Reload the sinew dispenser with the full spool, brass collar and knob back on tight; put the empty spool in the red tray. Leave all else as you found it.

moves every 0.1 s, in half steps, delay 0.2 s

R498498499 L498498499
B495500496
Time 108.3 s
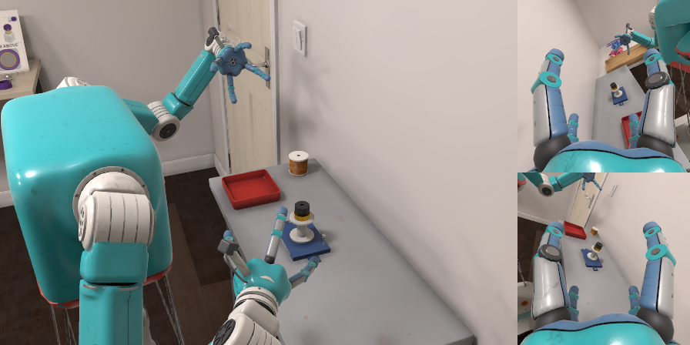C531 R501628403516507599595527483126t500427623i572500623m500572623r428500623e439674353 L484601544530507405410471469126t500573623i573500623m500427623r427500623e419650583

B482500487
R494496498 B467501475
R490494493 L490492493 B457501466
B451500461
B453499461
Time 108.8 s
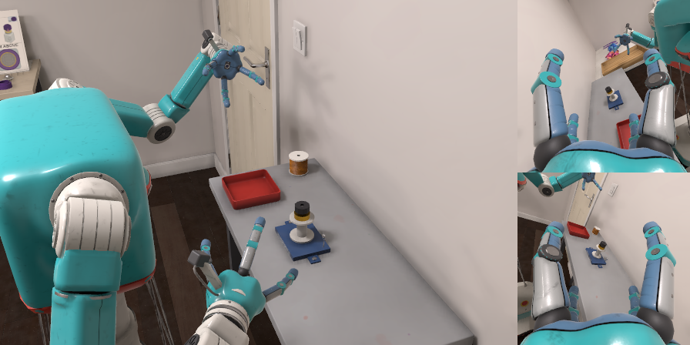C531 R485628392521507598594527478126t500427623i572500623m500572623r428500623e421674346 L476601534525507403408471474126t500573623i573500623m500427623r427500623e414650577

R500500500 B463499463
R502500501 B477498470
hold
R505498504 L503500503
hold
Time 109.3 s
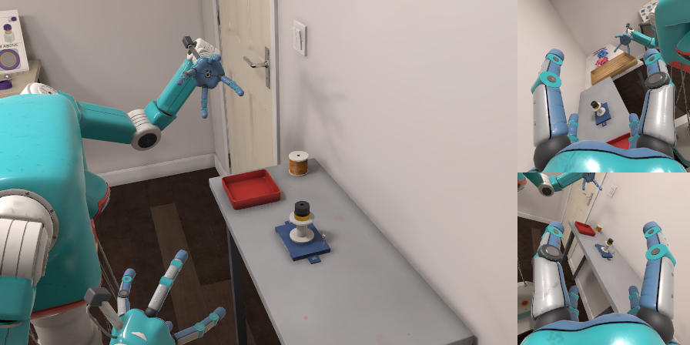C531 R464628378530507595592526470126t500427623i572500623m500572623r428500623e396674338 L467601520517508402406471482126t500573623i573500623m500427623r427500623e409650568

hold
hold
hold
hold
hold
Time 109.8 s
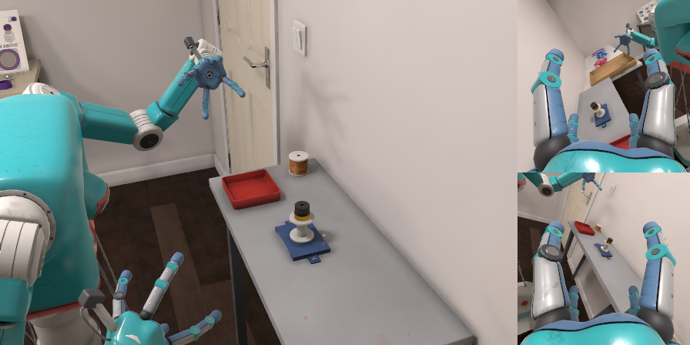C531 R464628378530507595591527469126t500427623i572500623m500572623r428500623e395674338 L468601520516507402406471483126t500573623i573500623m500427623r427500623e410650568

hold
R510498522498502521500t500507500i494500500m500494500r506500500 B500500500
R528498547495504546500t500512500i488500500m500488500r512500500
R541496570492510569500t500511500
R550498587489518585500t500509499i490500499m500490499r510500499
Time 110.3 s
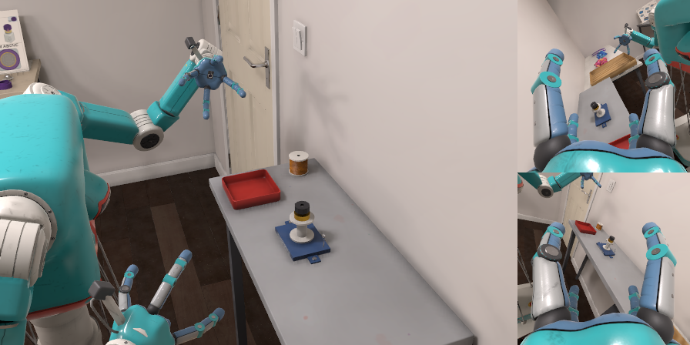C531 R467628383530514594585541467120t500434624i567500624m500567624r433500624e397670333 L468601520516507402406471483126t500573623i573500623m500427623r427500623e410650568

R551498594490524589500t500506500i490500500m500490500r510500500
R549498593489528585500t500505500i489500500m500489500r511500500
R544498584489530576500t500505500i488500500m500488500r512500500
R537498571491530561500t500506500i489500500m500489500r511500500e606382483
R533496560490528552500t500507500i489500500m500489500r511500500e596390500
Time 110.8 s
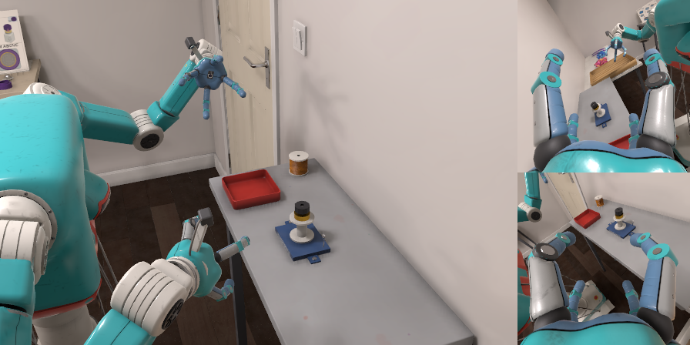C531 R481629407526547584524581447092t500445623i551500623m500551623r449500623e424639313 L469601520516507402406471482126t500573623i573500623m500427623r427500623e410650568

R530496557490528548500t500508500i488500500m500488500r512500500
R528498551491528542500t500509500i488500500m500488500r512500500
R526498546492528538500t500509500i488500500m500488500r512500500e575446537
R523498543494526534500t500510500i495500500m500495500r505500500e576490546
R523498543493526532500t500512500i495500500m500495500r505500500e574504550
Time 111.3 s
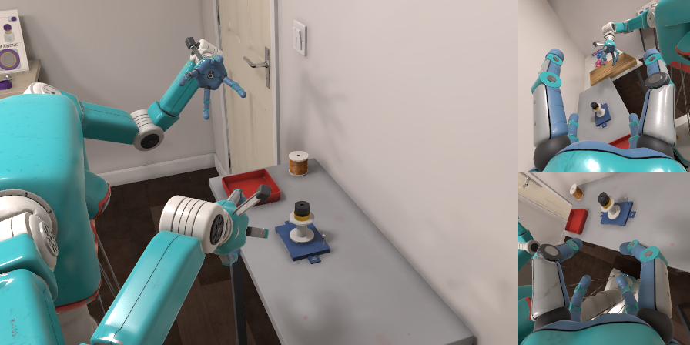C531 R489629421524565572473576441064t500457623i535500623m500535623r465500623e448613318 L468601520516507402406471482126t500573623i573500623m500427623r427500623e410650568

R523498543490526533500t500504500i497500499m500497499r503500499e575506559
R529496554488534538500t500510497i482500494m500482494r518500494e586506579
R538498569485546546500t500505500i499500500m500499500r501500500e598506606
R544498580482554551500t500511497i487500496m500487496r513500496
R550496591478566551500t500501501i508500502m500508502r492500502
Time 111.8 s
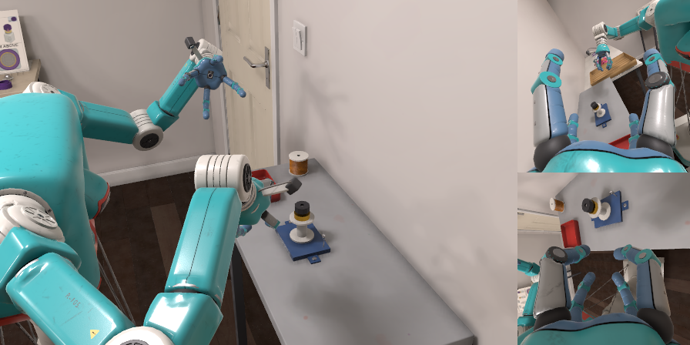C531 R498630436519579558431553450039t500470622i522500621m500522621r478500621e472614339 L468601520516508402406471483126t500573623i573500623m500427623r427500623e410650568

R554496602472578553500t500499501
R554502602470582548500
R554508597472580540500i504500501m500504501r496500501
R547522583470582533500
R534538567466586529500
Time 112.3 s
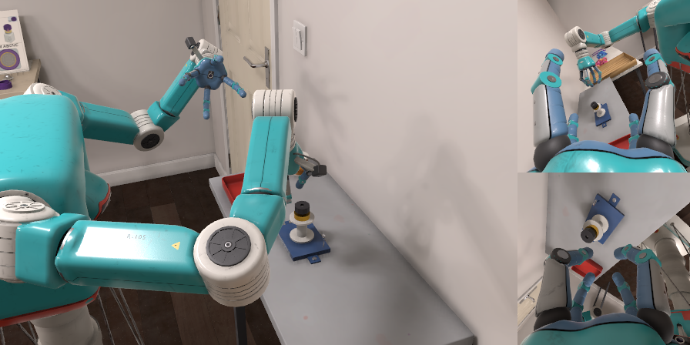C531 R512632461508596527401506508045t500471623i529500623m500529623r471500623e488606382 L469601520516507402406471483126t500573623i573500623m500427623r427500623e410650568

R522544544470576520500
R511540520477558512500
R505526504487536505500
R500508500
hold
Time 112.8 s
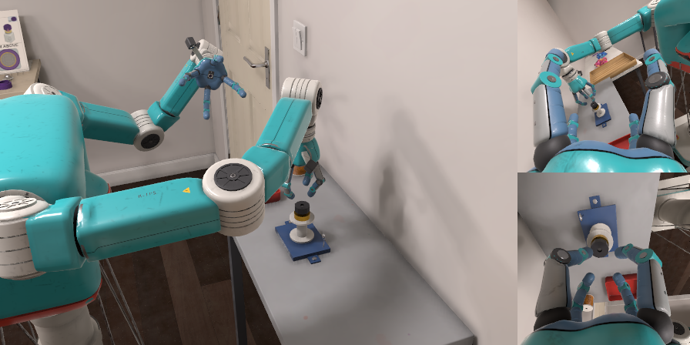C531 R518642471500600500423500564045t500471623i529500623m500529623r471500623e486604407 L469601520516507402406471483126t500573623i573500623m500427623r427500623e410650568

R498498499500500500500
hold
hold
R500500500500510500500
R503504497500528500500
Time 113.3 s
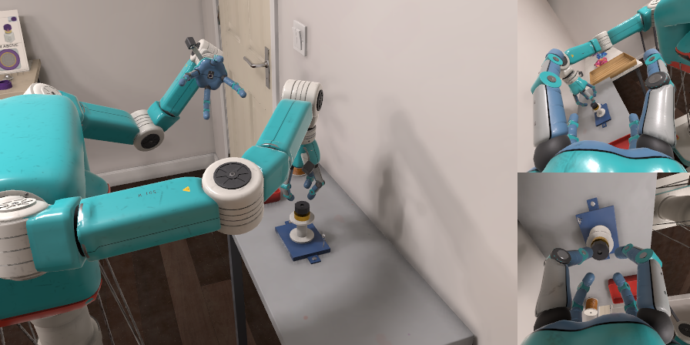C531 R518642471500600500424500565045t500471623i529500623m500529623r471500623e486604407 L469601520516507402406471483126t500573623i573500623m500427623r427500623e410650568

R506512496500546500500
R507516494499558502500
R504520495497572501500
R502524496497584501500e500524500
R499526497499588502500
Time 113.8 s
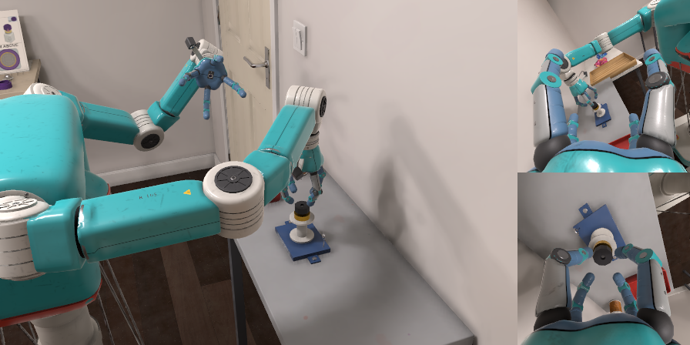C531 R520646470500600500461500592045t500471623i529500623m500529623r471500623e486606407 L469601520516507402406471483126t500573623i573500623m500427623r427500623e410650568

R498524499499582502500
R500516500497556501500
R500506500500526500500
R498498499
hold
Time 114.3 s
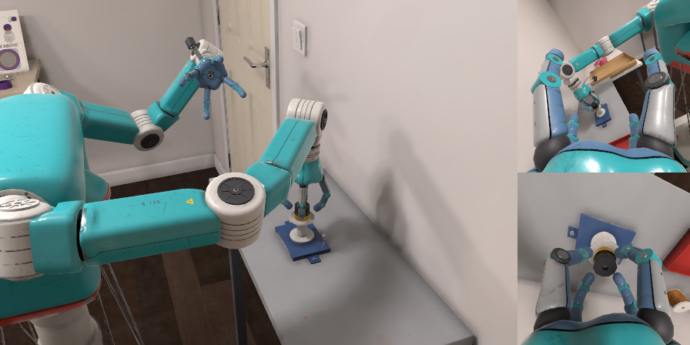C531 R520652470500600500519500598045t500471623i529500623m500529623r471500623e486611407 L469601520516507402406471483126t500573623i573500623m500427623r427500623e410650568

hold
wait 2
R496494498
hold
hold
Rt500501500
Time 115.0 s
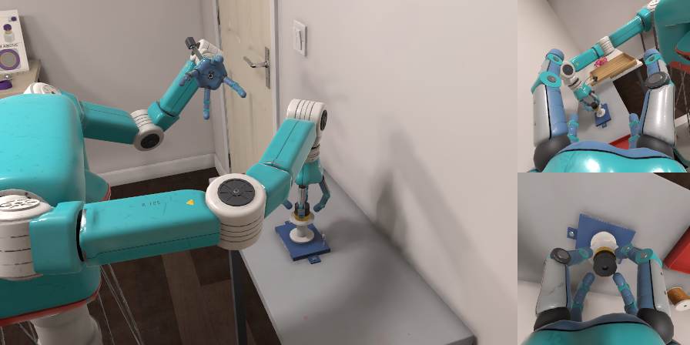C531 R520652470500600500519500598045t500471623i529500623m500529623r471500623e486611406 L469601520516507402406471483126t500573623i573500623m500427623r427500623e410650568

R498496499498496499500t500505500i496500500m500496500r504500500
R498496499498494499500
R498498499500494500500t500505500i496500500m500496500r504500500
R498498499500494500500t500505500i496500500m500496500r504500500
R500496500500492500500t500505500i496500500m500496500r504500500
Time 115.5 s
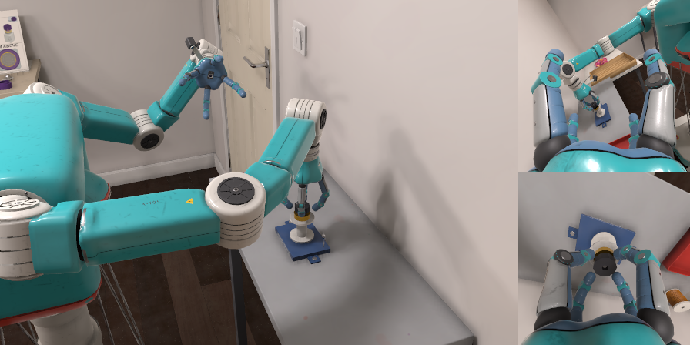C531 R520652470500600500517500599038t500475623i527500623m500527623r473500623e486611407 L469601520516507402406471483126t500573623i573500623m500427623r427500623e410650568

R500496500501484498500t500505500i496500500m500496500r504500500
R498496499503446499500t500505500i496500500m500495500r504500500
R498498499503406499500t500500499i501500500m500501500r504500500
R498498499503388499500t500500499m500501500r504500500
R498498499503382497500t500508497i491500497m500490496r507500497
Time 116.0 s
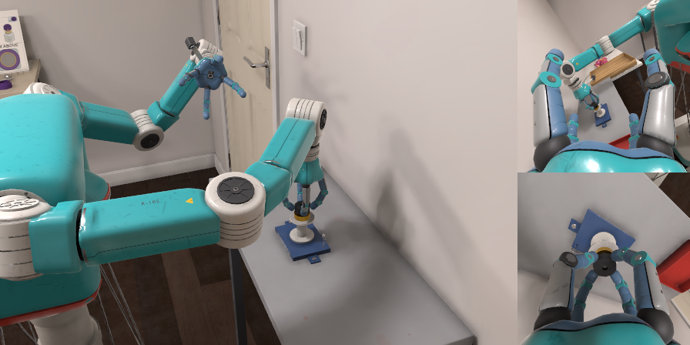C531 R520652470500600500475500597030t500480624i523500623m500524624r478500623e486610407 L469601520516507402406471483126t500573623i573500623m500427623r427500623e410650568

R498496499503382497500t500519491i475500488m500474487r522500488
R496496498503382499500t500527484i464500477m500463476r535500476
R496496498503382499500m500463475r535500475
R496496498503382497500t500528481i465500474m500461471r537500471
R494494498503380497500t500529480i464500473m500460470r538500470
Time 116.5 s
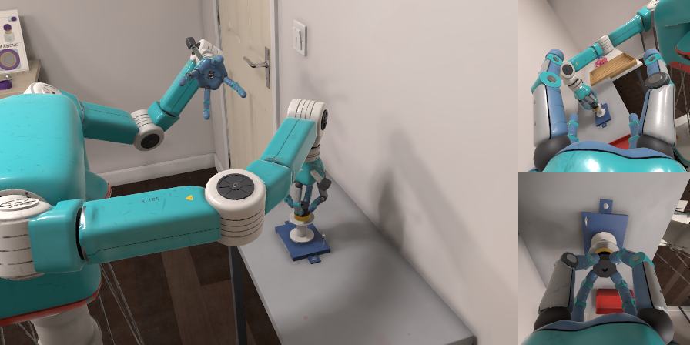C531 R520652470500600500402500520026t500483623i520500622m500522623r480500623e486609406 L469601520516507402406471483126t500573623i573500623m500427623r427500623e410650568

R495494496501382498500
R495496496501384498500
R496494494503382497500
R496494494503380499500
R497496492503380499500
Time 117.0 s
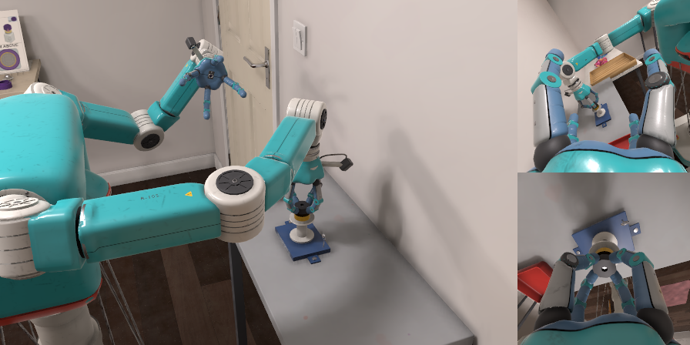C531 R520652471500600500439500421026t500482623i519500622m500522623r480500623e486607406 L469601520516507402406471483126t500573623i573500623m500427623r427500623e410650568

R499496493503384499500
R499496493503384499500
R499496493503382497500m499461471
R501496492503382497500
R501496492503382499500
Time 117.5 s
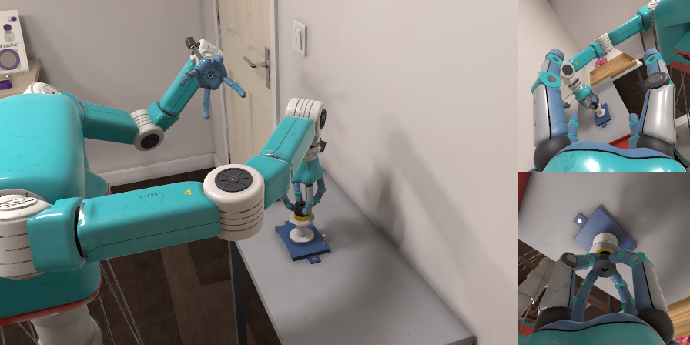C531 R520652471500600500545500411026t500482623i520500622m500522622r480500622e486607406 L469601520516507402406471483126t500573623i573500623m500427623r427500623e410650568

R503496493503382499500t500529479m499461471
R502496494503384499500m499461471
R502496494503384497500m498461471
R504496495503384497500m498461471
R503496497503382499500m498461471
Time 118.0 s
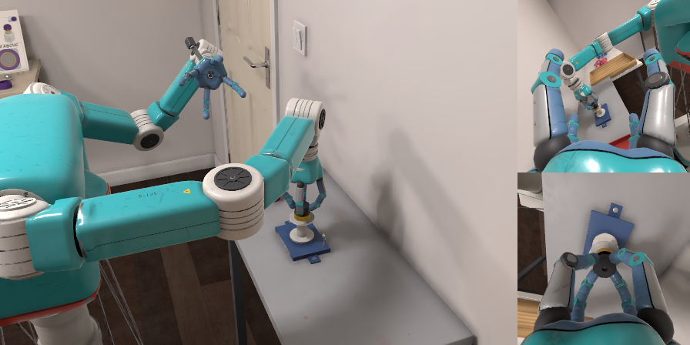C531 R519652470500600500600500501026t500482623i520500622m500522622r480500622e486606406 L468601520516507402406471483126t500573623i573500623m500427623r427500623e410650568

R503496497503382499500m498461471r537500471
R503496497503390499500m498461471
R503496499503432499500m498461471
Ri463500472m498461471
Rm498461471
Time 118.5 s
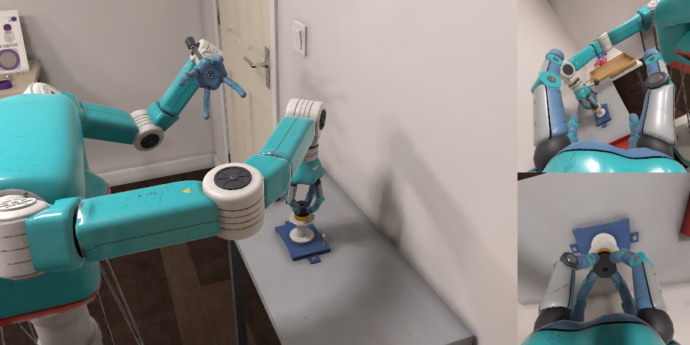C531 R520652470500600500558500582026t500483622i520500622m500522622r480500622e486605406 L468601520516507402406471483126t500573623i573500623m500427623r427500623e410650568

R502496501500500500500m498461471r537500472
Rm498461471
Rm498461471
R500498500500500500500m498461471
Rt499529479m498461471
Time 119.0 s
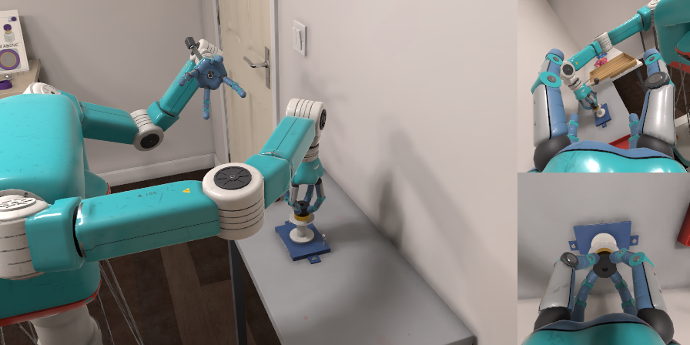C531 R520652470500600500554500584026t500483622i520500622m500522622r480500622e486605406 L468601520516507402406471483126t500573623i573500623m500427623r427500623e410650568

Rt499529479m498461471
Rt499529479m497461471
R498498499500500500500t499529479m497461471
Rt499529479m497461471
Rt499529479m497461471
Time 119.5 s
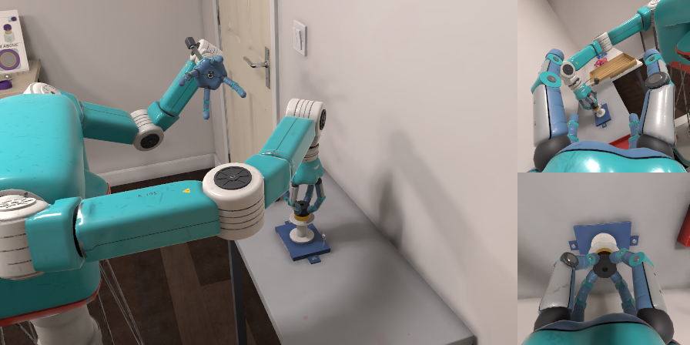C531 R520652470500600500553500585026t500483622i520500622m500522622r480500622e486605406 L468601520516507402406471483126t500573623i573500623m500427623r427500623e410650568

Rt499529479m497461471
Rt499528480i465500474m498462473r536500474
R500498500500502500500t500515492i481500490m498479490r520500490
R502496501500506500500t500499500i499500500m500499500r501500500
R502496501500510500500t500498500i501500500m500501500r499500500
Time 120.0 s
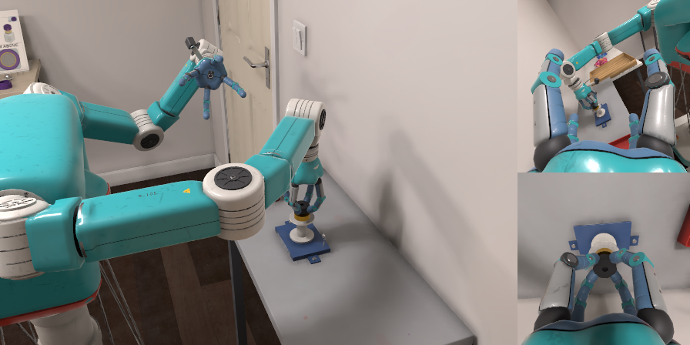C531 R520652470500600500554500584026t500482622i520500622m500522623r480500622e486605406 L468601520516507402406471483126t500573623i573500623m500427623r427500623e410650568

R504498502500514500500t500498500i502500500m500502500r497500500
R502498501500542500500t500497500i503500500m500503500r497500500
R500498500498584499500t500492500i507500500m500508500r492500500
R500498500497610501500t500491499i508500499m500506500r493500500
R499496502499618502500i506500500m500504500
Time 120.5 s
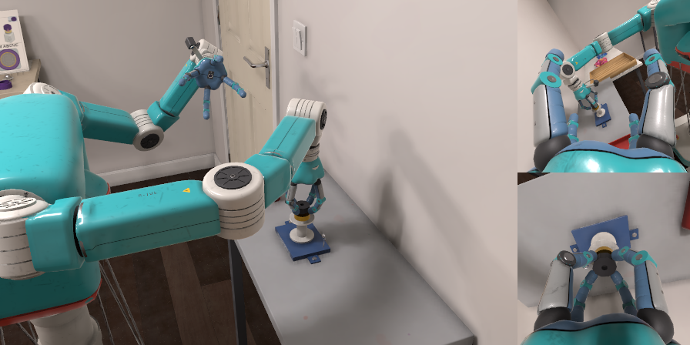C531 R520652470500600500580500560036t500476623i525500623m500526623r476500623e486605406 L469601520516507402406471483126t500573623i573500623m500427623r427500623e410650568

R498496499499618502500t500497500i502500500
R496496498497616503500
R498496499497618503500
R498496499497618501500t500501500
R498498499497618501500
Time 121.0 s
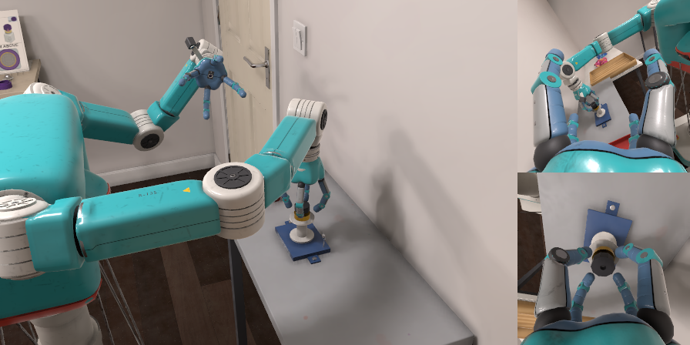C531 R520652470500600500594500465046t500470623i530500623m500530623r471500623e486605406 L469601520516507402406471483126t500573623i573500623m500427623r427500623e410650568

R498498499497616501500
R498496499497618501500e500508500
R498496499497618501500
R498498499497616501500
R498498499497618501500
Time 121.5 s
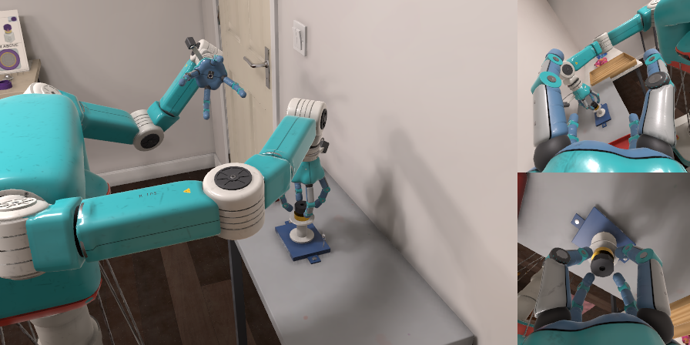C531 R520652470500600500498500400046t500470623i530500623m500530623r471500623e486606406 L469601520516507402406471483126t500573623i573500623m500427623r427500623e410650568

R498496499497618501500
R498496499499618502500
R498496499499620502500
R498498499497616503500
R498498499497618503500
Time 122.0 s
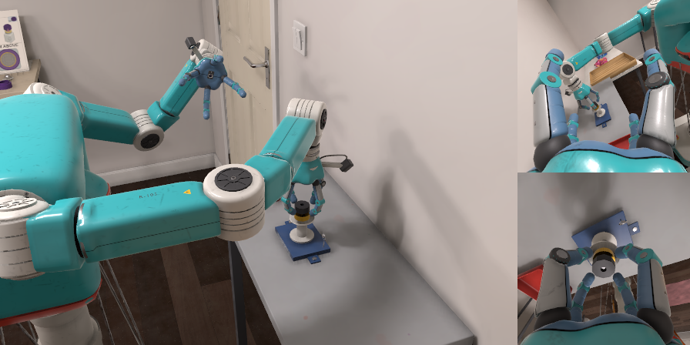C531 R520652470500600500409501459046t500470623i530500623m500530623r471500623e486606406 L469601520516507402406471483126t500573623i573500623m500427623r427500623e410650568

R498496499497618501500
R498496499497618501500
R498498499497618501500e499510502
R498498499497618503500
R498498499497618503500
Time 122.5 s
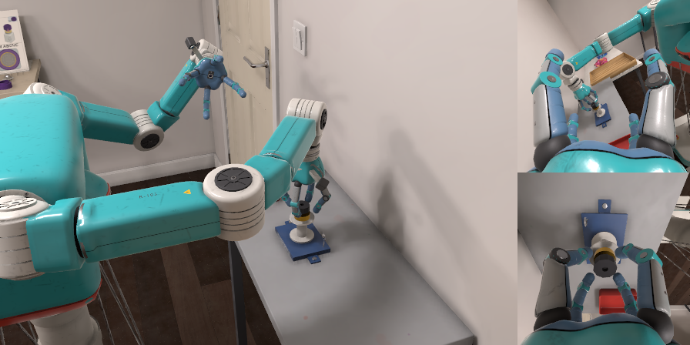C531 R520652470501600500423500564046t500470623i530500623m500530623r471500623e486607406 L469601520516507402406471483126t500573623i573500623m500427623r427500623e410650568

R497496501497616501500
R497496501497618501500
R498496499499588502500
R498498499500538500500
hold
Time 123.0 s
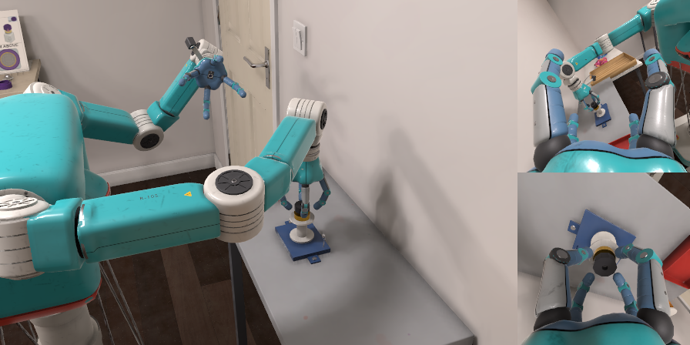C531 R520652470500600500515500599046t500470623i530500623m500530623r471500623e486608407 L469601520516507402406471483126t500573623i573500623m500427623r427500623e410650568

hold
hold
R499496497500498500500t500504500i496500500m500496500r504500500
R499496497500496500500
R498496499500494500500t500504500i496500500m500496500
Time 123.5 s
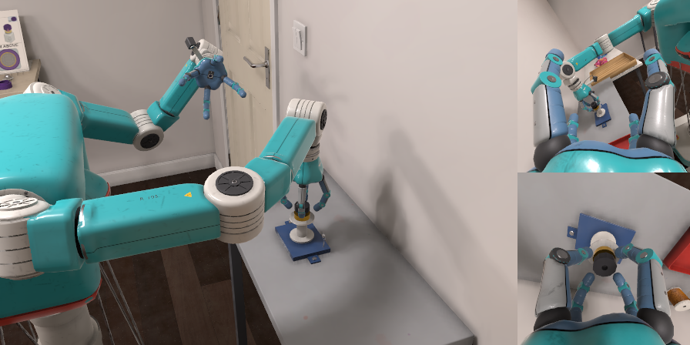C531 R520652470500600500518500598045t500471623i529500623m500529623r471500623e486608406 L469601520516507402406471483126t500573623i573500623m500427623r427500623e410650568

R498496499500492500500t500504500i496500500m500495500r504500500
R496498498500492500500t500504500i496500500r504500500
R496498498500484500500t500504500i496500500m500496500
R498496499501446498500t500504500i496500500m500495500r504500500
R498496499503406499500t500504500i496500500m500501500r504500500
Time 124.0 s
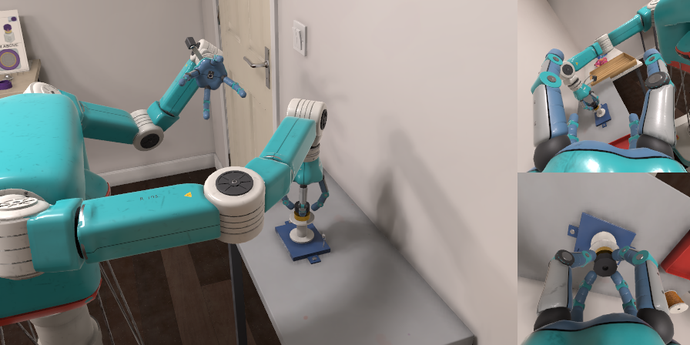C531 R520652470500600500511500599033t500477623i524500623m500524623r476500623e486607406 L469601520516507402406471483126t500573623i573500623m500427623r427500623e410650568

R498496499503386499500t500502501i501500500m500501500
R498498499503382497500t500501500i498500499m500497499r501500500
R498498499503382497500t500508496i487500495m500483494r511500495
R498496499503382499500t500513493i479500490m500475488r520500490
R498496499503382499500t500514493i480500490r521500489
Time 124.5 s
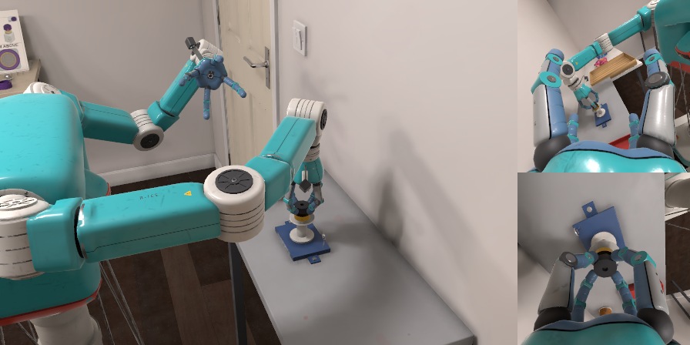C531 R520652470500600500420500560029t500480623i522500623m500523623r479500623e486607406 L469601520516507402406471483126t500573623i573500623m500427623r427500623e410650568

R498496499503382497500i482500491m500478489
R497494497503382497500t500512494
R497494497503384497500
R497496497503382499500t500515493i480500490m500476488r523501488
R497494497503382499500t500517491i477500488m500474486r525501486
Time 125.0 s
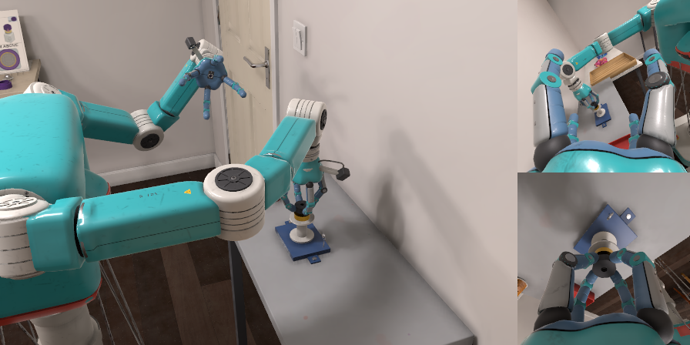C531 R520652470500600500411500454027t500481623i520500622m500522623r479500623e486606406 L469601520516507402406471483126t500573623i573500623m500427623r427500623e410650568

R498494495503382497500t500519489i475500485m499472483r528501483
R500496496503382497500i475500486m499472484
R500494496503382497500m499472484
R500494496503382499500m499472484
R500494496503382499500
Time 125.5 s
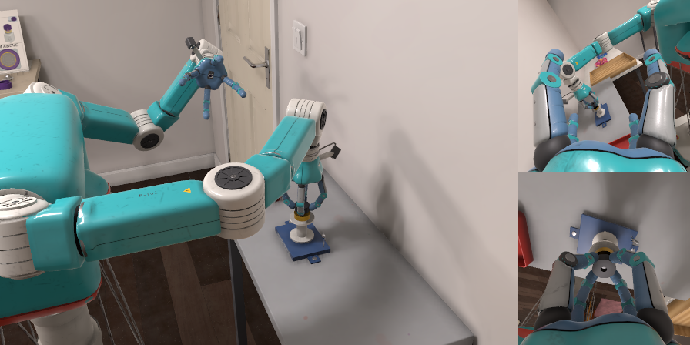C531 R520652470500600500502500400026t500481623i520500622m500521623r480500622e486605406 L468601520516507402406471483126t500573623i573500623m500427623r427500623e410650568

R500494496503384497500
R500494496503384497500
R502494496503382497500
R502494496503382497500m499473485
R502494496503382499500m499473485
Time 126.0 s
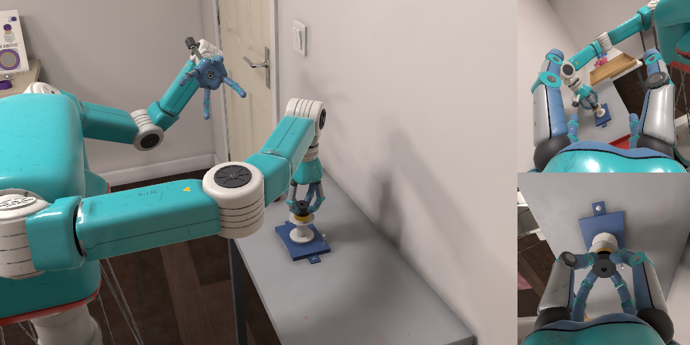C531 R520652470500600500591500459026t500481623i520500622m500521622r480500622e486605406 L468601520516507402406471483126t500573623i573500623m500427623r427500623e410650568

R502494496503382499500m499473485
R502494496503382499500m499473484
R502494496503382499500m499473485
R501494498503392499500m499472484r526500484
R501494498503432499500m499472484
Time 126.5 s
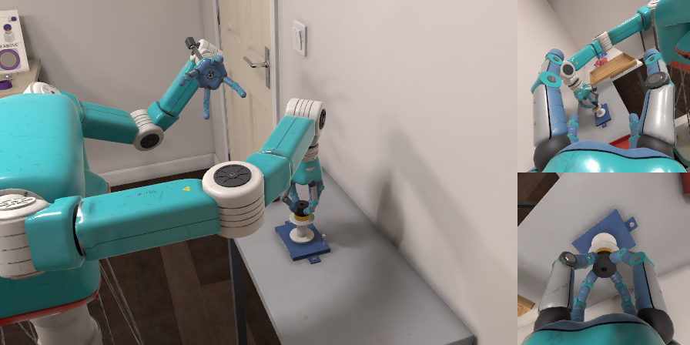C531 R520652470500600499577500563026t500481623i520500622m500521623r480500622e486605406 L469601520516507402406471483126t500573623i573500623m500427623r427500623e410650568

R501494498503476499500m499472484
Ri474500485m499473484
Rm498473484
Rt500514492i480500489m499478489r521500489
R500494500500504500500t500505498i493500497m500492497r507500497
R502494501500506500500t500499500i501500500m500501500r499500500
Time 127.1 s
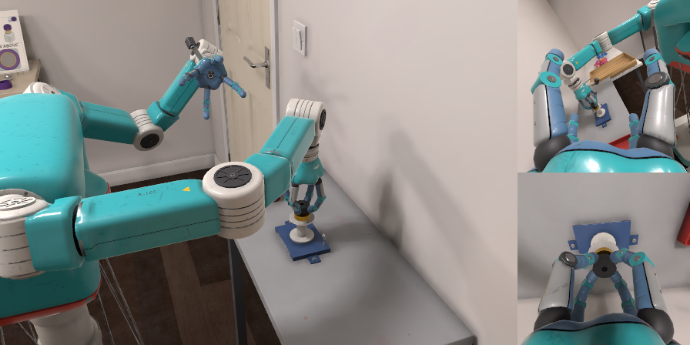C531 R520652470500600500554500584027t500481622i521500622m500521623r480500622e486605405 L468601520516507402406471483126t500573623i573500623m500427623r427500623e410650568

R502494501500510500500t500498500i502500500m500502500r498500500
R502496501499522502500t500497500i503500500m500503500r497500500
R500496500497560501500t500497500i503500500m500504500r496500500
R498496499497598501500t500493500i506500500m500506500r493500501
R498496499497614501500t500492500i506500500e500508500
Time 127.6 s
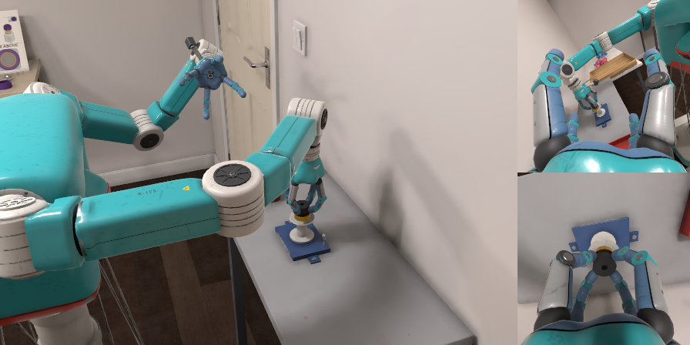C531 R520651470500600500572500569034t500476623i525500623m500524623r477500622e486604406 L469601520516507402406471483126t500573623i573500623m500427623r427500623e410650568

R498498499497618501500t500494500i504500500
R497498501497616501500t500498500m500502500r497500500
R498496499497616501500
R498496499497618501500t500501500
R498498499497620503500
